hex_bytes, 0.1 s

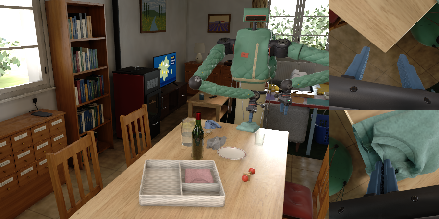R 706 760 2127, -16 93 -32, -53 -36 -77, 2. L 901 638 1984, 0 100 0, -7 0 100, 50. Base. Camera 811, 0 30 95, 100 0 0

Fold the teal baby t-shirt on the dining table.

8047FB81A7E080C7E6F338008008008008008008A7800800800
